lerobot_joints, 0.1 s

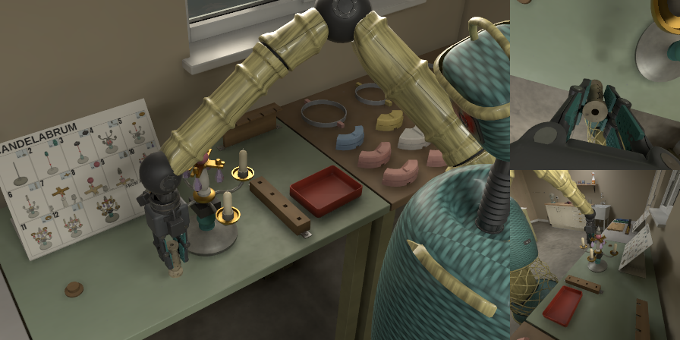R joints 129 -4 53 98 -47 -55 85, 621 225 125, 0 0 -100, -19 -98 0, 25. Torso joints 520. Camera -168 734 1062, 57 -56 -61, -71 -71 -1
{"j1.pos": 129.0, "j2.pos": -3.9, "j3.pos": 53.4, "j4.pos": 98.1, "j5.pos": -47.4, "j6.pos": -54.7, "j7.pos": 85.3, "grip.pos": 22, "t1.pos": 520.3}

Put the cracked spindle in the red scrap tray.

{"j1.pos": 132.3, "j2.pos": -1.0, "j3.pos": 56.0, "j4.pos": 97.9, "j5.pos": -44.8, "j6.pos": -59.5, "j7.pos": 83.1, "grip.pos": 19, "t1.pos": 519.1}
